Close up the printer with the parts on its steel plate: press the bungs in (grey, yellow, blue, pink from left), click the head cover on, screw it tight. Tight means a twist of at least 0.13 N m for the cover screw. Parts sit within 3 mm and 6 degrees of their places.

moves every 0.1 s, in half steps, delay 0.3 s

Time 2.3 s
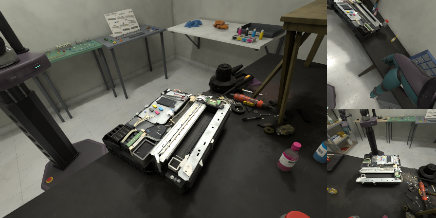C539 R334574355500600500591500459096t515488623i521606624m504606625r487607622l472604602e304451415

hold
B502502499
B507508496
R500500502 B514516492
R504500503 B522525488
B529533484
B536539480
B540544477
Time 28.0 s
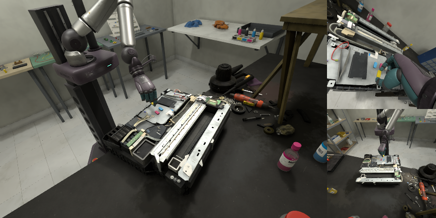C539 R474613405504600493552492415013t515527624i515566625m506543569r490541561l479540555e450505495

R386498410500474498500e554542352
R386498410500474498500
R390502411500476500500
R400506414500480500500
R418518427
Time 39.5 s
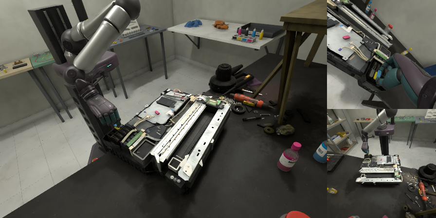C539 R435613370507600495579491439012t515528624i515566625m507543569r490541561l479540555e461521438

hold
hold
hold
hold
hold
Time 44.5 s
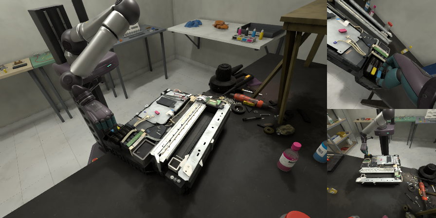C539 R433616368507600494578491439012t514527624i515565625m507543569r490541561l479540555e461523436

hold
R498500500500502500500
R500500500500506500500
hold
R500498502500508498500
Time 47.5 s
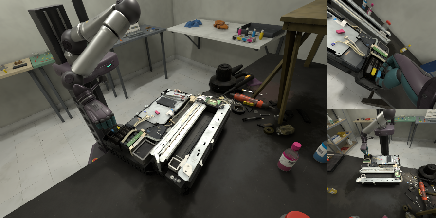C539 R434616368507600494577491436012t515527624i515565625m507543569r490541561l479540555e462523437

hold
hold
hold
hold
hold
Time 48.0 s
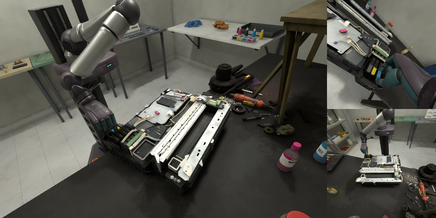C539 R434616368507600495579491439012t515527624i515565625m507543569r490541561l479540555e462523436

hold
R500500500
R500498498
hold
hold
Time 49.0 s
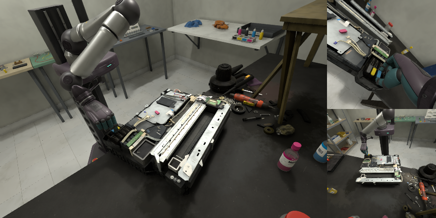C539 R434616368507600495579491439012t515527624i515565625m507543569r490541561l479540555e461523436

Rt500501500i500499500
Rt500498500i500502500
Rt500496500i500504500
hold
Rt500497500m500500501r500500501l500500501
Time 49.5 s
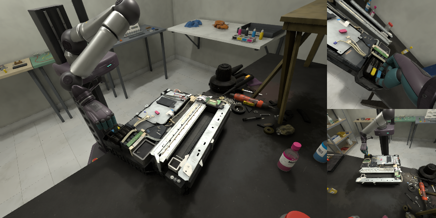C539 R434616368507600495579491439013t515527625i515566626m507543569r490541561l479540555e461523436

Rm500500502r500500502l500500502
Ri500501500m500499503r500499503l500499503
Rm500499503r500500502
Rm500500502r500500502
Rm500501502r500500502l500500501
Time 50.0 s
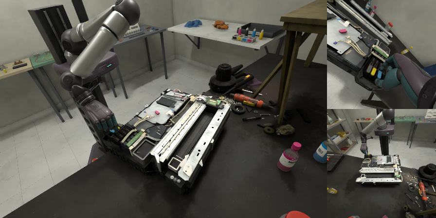C539 R434616368507600495579491439019t514523625i515570626m507543570r490541563l478540557e461523436

hold
Rm499501502
hold
hold
R498500500500498500500
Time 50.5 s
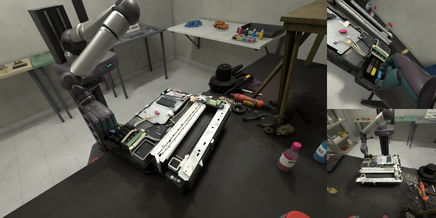C539 R434616368507600495579491439019t514522625i515571626m507543573r490540566l478539559e461523436

R496500499500496498500
R496500499500492498500
R496500499498492498500
R498500500498490498500
R498500500498492498500
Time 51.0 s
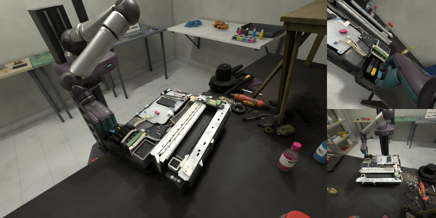C539 R434616368507600495579491440020t514522625i515571626m506544574r490540566l478539559e461523436

R496500497500492498500
R496500497500490500500
R496500497500490500500
R496500499500492500500
R498500500500494498500
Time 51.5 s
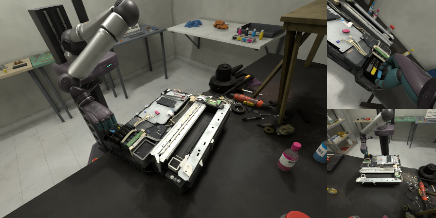C539 R434616368508599495583490444020t514522625i515571626m506544574r490540566l478539559e461524433

hold
R498500500
hold
hold
hold
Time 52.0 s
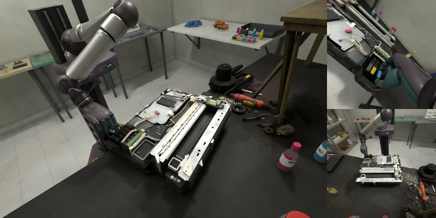C539 R434616367509599495585490449020t514522625i515571626m506544574r490540566l478539559e460524431

hold
hold
hold
hold
hold
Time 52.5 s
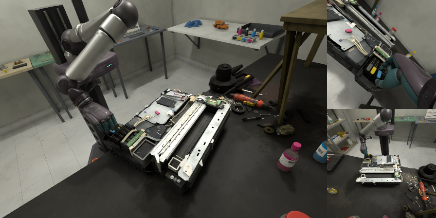C539 R434616367509599495585490449020t514522625i515571626m506544574r490540566l478539559e460524431

Rt501506500i500494500
R498498500
Ri500494500
Rt500505500i500494500
Rt500504499i500495499
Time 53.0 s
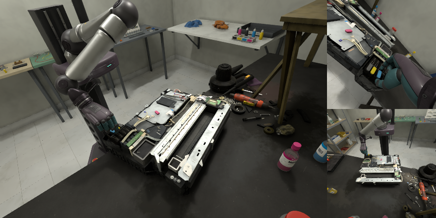C539 R434616367509599495585490449019t515523625i515570626m506543574r490540566l478539559e460524431

Rt500506498i501493498m500500497r500500497l501500498
hold
Rt500509498i501492498r500500497l501500497
Rm500500497r500500497
Rt501508499m500500497r500500497l500500498
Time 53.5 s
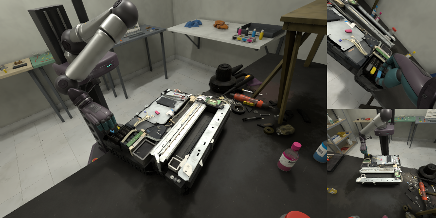C539 R434616367509599495585490449012t515527625i515565626m506544574r490540565l478539559e460524431

hold
Rm500500497r500501498l500501498
hold
R498498502500502500500
R500496502500504500500
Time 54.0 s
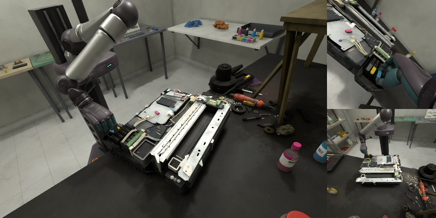C539 R434616367509599495585490449012t515528625i515565626m506544569r490540561l479539555e460524431

R500494502500508500500
R499496504498510500500
R497496504498512500500e507500519
R499500504500514500500r499501499
R499500504500514500500i501494499
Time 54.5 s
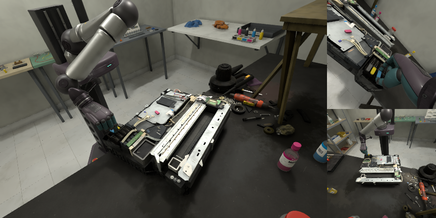C539 R434616367509599495585490448011t515528625i515565626m506544567r490541560l479540554e460524432

R499500504500514500500
R499500504500514500500
R497502504500512500500
R500504502500510500500
R498504502
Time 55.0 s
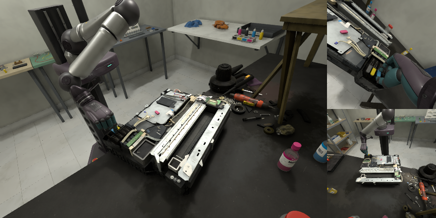C539 R434615368509599494580489441007t515531624i516562625m506544567r490542559l479540554e461523435

hold
hold
hold
hold
hold
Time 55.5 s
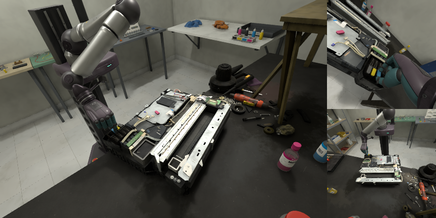C539 R434615368509599493576489436007t515531624i516562626m506544567r490542559l479540554e462522437

hold
hold
hold
hold
hold
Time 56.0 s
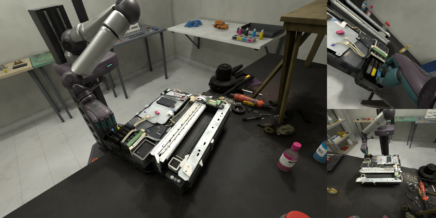C539 R434615368509599493576489436007t515531624i516562626m506544567r490542559l479540554e462522437

hold
hold
hold
hold
hold
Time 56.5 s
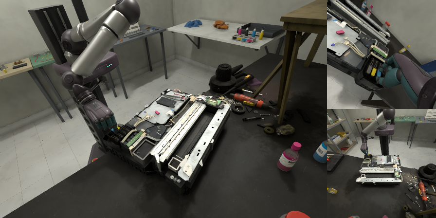C539 R434615368509599493576489436007t515531624i516562626m506544567r490542559l479540554e462522437

hold
hold
R498500500
R498496500t500502500i500498500
Rt500499500i500501500
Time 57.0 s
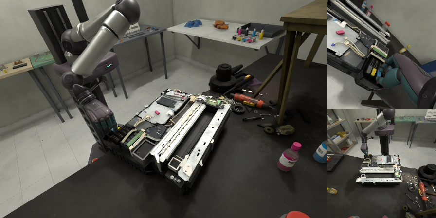C539 R434615368509599493576489436007t515531624i516562626m506544567r490542559l479540554e462522437

Rt500497500i500503500
Rt500495500i500505500
Rt500493500i500509500m500500502r500500502l500500502
Ri499507500r500499505
Ri499504500m500500502
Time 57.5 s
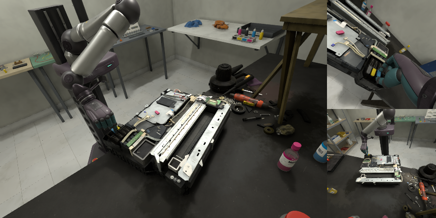C539 R434615368508599493576489436010t515529624i516564626m506544567r490542559l479540554e462522438

Rm500500506r500499504l500500502
Rr500500502
Ri500499500r500500502l500500502
hold
hold
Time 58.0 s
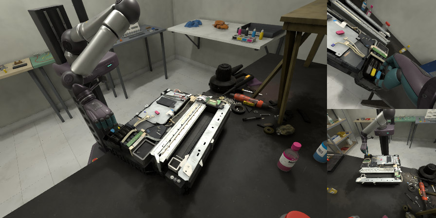C539 R434615368508599493576489436020t515523624i515572626m506543570r490540564l478540556e462522438

Rl501500501
hold
hold
R498500500505500497500l500499501
R496500499511500494500
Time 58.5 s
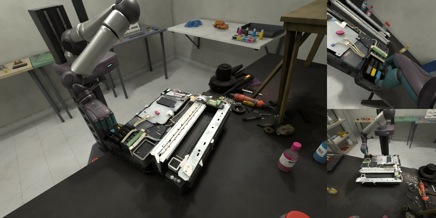C539 R434615368508599493576489436020t515523624i515571626m506543574r490541566l478540558e462522438

R496500497514500490500
R495500495516502490500
R494500497516502490500
R496500497518502491500
R496500497518502489500
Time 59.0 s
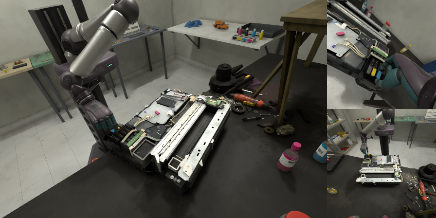C539 R434615368511599497576490435020t515523624i515571626m506543574r490540566l478539559e461522435

R496500497518502489500
R494500497516502488500
R496500497516500488500
R496500497516502488500
R496502497516502488500
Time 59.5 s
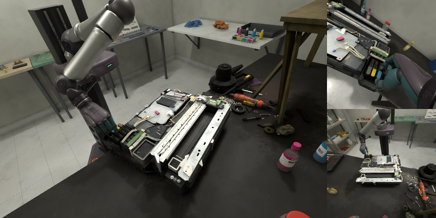C539 R434615368517598508574492433020t515523624i515571626m506543574r490540566l478539559e457520428

R496504497516502490500e486510470
R496508499513500492500
R496506499
R498504500505500497500
hold
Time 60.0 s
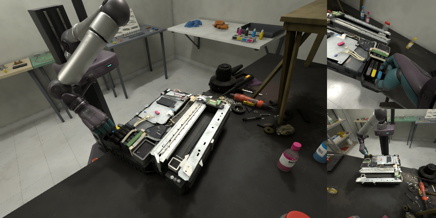C539 R434616368525595519573495432020t515523624i515571626m506543574r490540566l478539559e454521420

hold
hold
Rt500505500i500494500
hold
Rt500505500i500494500
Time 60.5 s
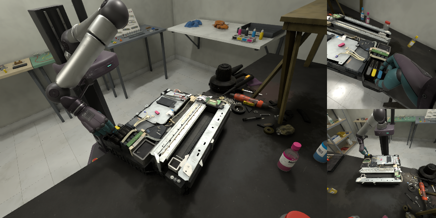C539 R434616368527594522573495432019t515523624i515571626m506543574r490540566l478539559e453521419

Rt500505500i500494500
Rt500503499i500495499
Rt500505499i501494498m500500497r500500498l501500498
Rt500508498i501492498r500500497
Rm500500497l501500497
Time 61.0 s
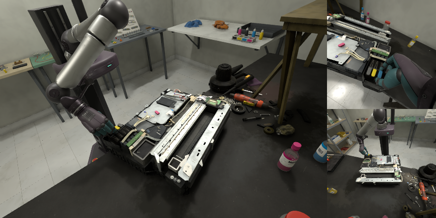C539 R434616368527594522573495432013t515527625i515566626m506544574r490540566l478539559e453521419

Rm500500497r500500497
hold
Rt501507499m500500497r500501498l500501498
hold
hold
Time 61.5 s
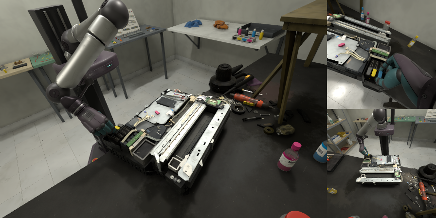C539 R434616368527594522573495432012t515527624i515564626m506544570r490540562l479539556e453521419

R501480504
R510466512498500502500
R539464534491500507500
R570474559486498512500e544464626
R597486579482498515500e552468668
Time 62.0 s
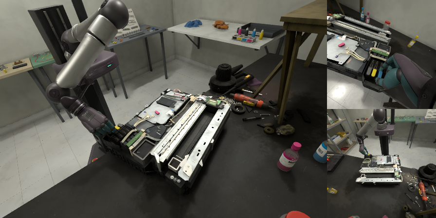C539 R434616368527594522573495432012t515527625i515564626m506544568r490541561l479540555e453521419

R610492589479498519500e546472695
R613496594479498519500e530474707
R615498596479498521500
R615498596479498519500
R613502594479498519500
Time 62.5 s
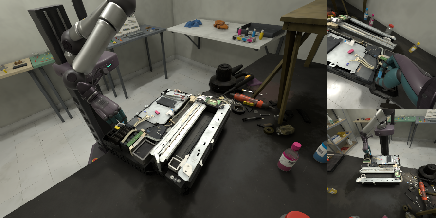C539 R446612377520597514574495433012t515527625i515564626m506544568r490541561l479540555e460514442

R608514587482498515500
R598528575486498510500
R573540555
R545542535495500503500
R522532517
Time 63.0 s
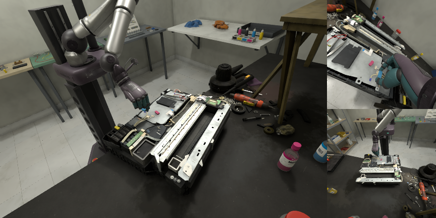C539 R470613396506600500575495434012t515527625i515564626m506544568r490541561l479540555e458512484

hold
hold
hold
hold
Rt500504499i500496499
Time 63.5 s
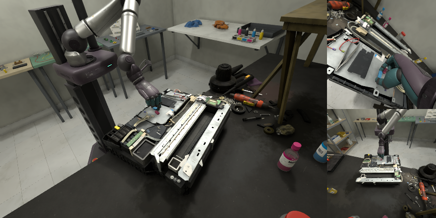C539 R478619402503600497575495435012t515527625i515564626m506544568r490541561l479540555e458517490

Rt501500500i500499500
R498500500t500498500i500502500
Rt500496500i500504500
Rt500493500i500508500m500500502r500500501l500500501
Ri500506499m500499503r500500502l500499502
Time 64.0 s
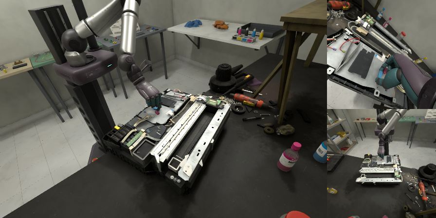C539 R478619402503600497575495435013t515527625i515565626m506544568r490541561l479540555e458517490

Ri500503499m500500505r500499503l500499504
Rt500496499m500499503r500499503l501499503
Ri500499500m500500502r500500502
Rm500500502r500500502l500500501
Rt500501500l500500501
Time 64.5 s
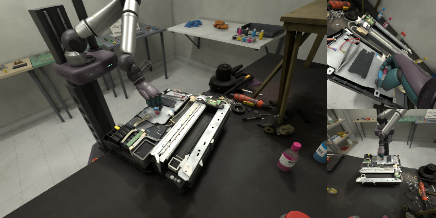C539 R478619402503600497575495435021t515521625i515572625m506543571r490540563l478539557e458517490

Rt500503501
hold
hold
Rt500502500
R498500500500498498500
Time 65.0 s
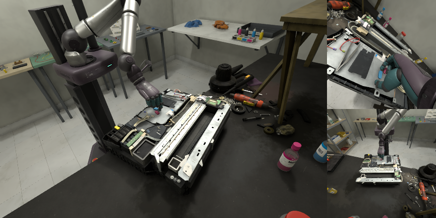C539 R478619402503600497576495435022t515520624i515571625m506543574r490540566l479539559e458517490

R498500500498496498500
R496500499498492498500t500502500
R496500497498492498500
R496500497498490498500
R496500497498490498500t500501499
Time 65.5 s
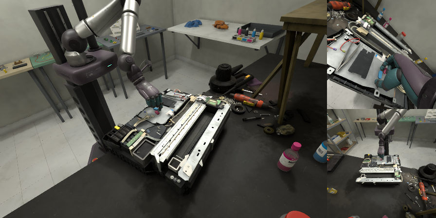C539 R478619402504600497576495435021t515521625i515571625m506543574r490540566l479539559e459517490

R494500497498490498500
R494498499498490498500
R494498497498490498500
R496498499498490498500t499499500
R496498497498490498500t500500501
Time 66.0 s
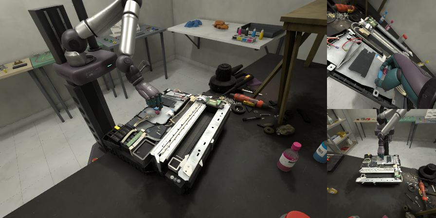C539 R478619402505600496580494440019t516523624i515571625m506543574r490540566l479539559e460519489

R496498499498492498500
R496498499500492498500
R496500499
hold
hold
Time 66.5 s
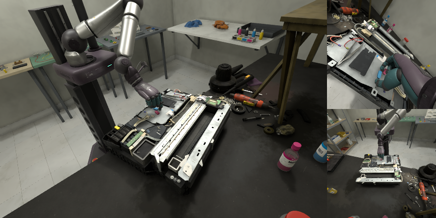C539 R478619402507600495584492446019t515523625i515571625m506543574r490540566l479539559e461521488

Rt499500500
hold
hold
Rt499506500i500490500
hold
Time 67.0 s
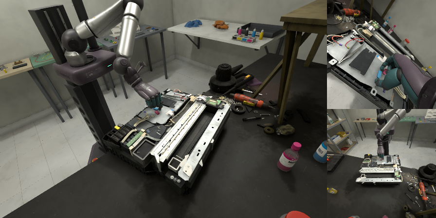C539 R477619402507600496585492447019t516523625i515571625m506543574r490540566l479539559e461521487

Ri500495500
Rt500502499i500498499
Rt500505498i500495498m500500499r500500499l500500499
Rm500500497r500500497l500500498
Rl501500497
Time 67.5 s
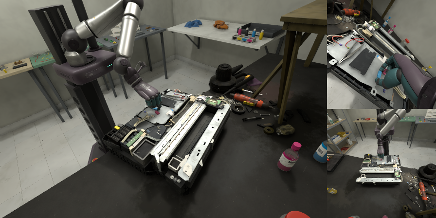C539 R477619402507600496585492447013t515526625i515565626m506543574r490540566l479539559e461521487

Rm500500497r500500497
Rm500500497r500501498l501501498
hold
hold
R496480499
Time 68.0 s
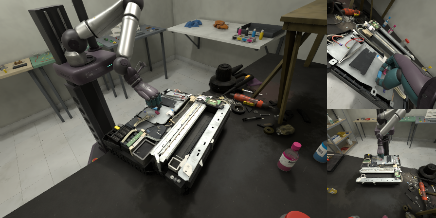C539 R477619402507600496585492447012t515527624i515564625m506543570r490540562l479539556e461521487

R492460497
R472450482498502500500
R448454466500504500500
R419468443500508500500
R399482430500510500500
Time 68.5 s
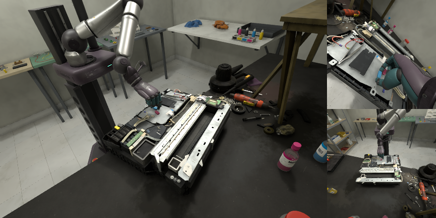C539 R477617402507600496585492447012t515527624i515564625m507543569r490541561l479540556e460519487

R387492420500510500500
R381496417500510500500e526524383
R379498417500510500500
R379500417500510500500
R383504416500510500500
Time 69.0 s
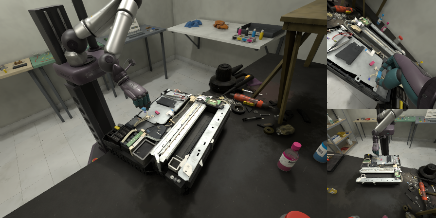C539 R461611390507600495582492443012t515527624i515564625m507543569r490541561l479540556e463517472

R393508417500508500500
R414520428500506500500e494538380
R437528446
R464526468
R482516485
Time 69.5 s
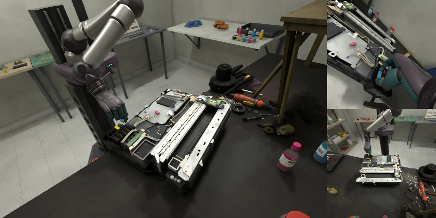C539 R440612374507600495578492438012t515527624i515564625m507543569r490541561l479540556e464522446

hold
hold
hold
hold
hold
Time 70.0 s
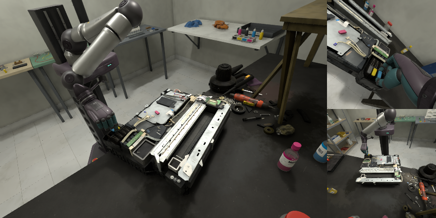C539 R434615369506600495578492437012t515527624i515565625m507543569r490541561l479540556e463526439

hold
R498502498500502500500
R498504498500504500500
hold
hold
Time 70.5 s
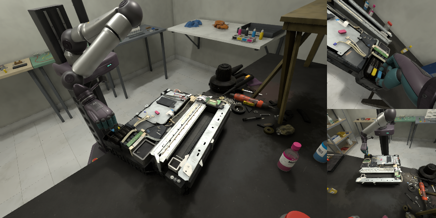C539 R434615369506600495577492437012t515526624i515565625m507543569r490541561l479540556e463526439

R498500500500502498500
hold
hold
hold
hold
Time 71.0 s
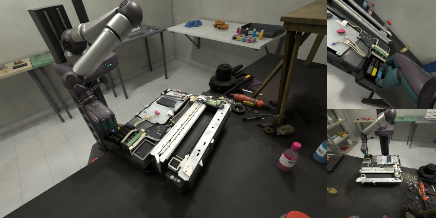C539 R434616368506600495576492436012t515526624i515565625m507543569r490541561l479540556e464526439

hold
hold
R496500501
hold
hold
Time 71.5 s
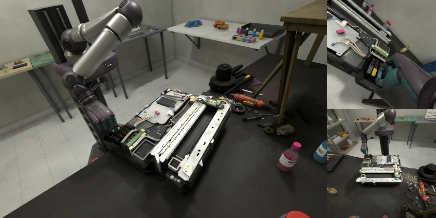C539 R434616368507600495576491436012t515526624i515565625m507543569r490541561l479540556e463526439

hold
R498502500
hold
hold
hold
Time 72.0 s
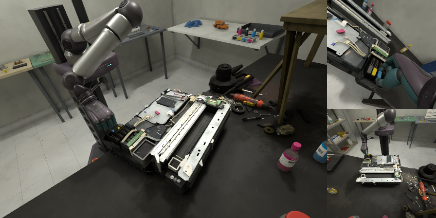C539 R434616368507600495576491436012t515526624i515565625m507543569r490541561l479540556e463526439

hold
hold
hold
hold
hold
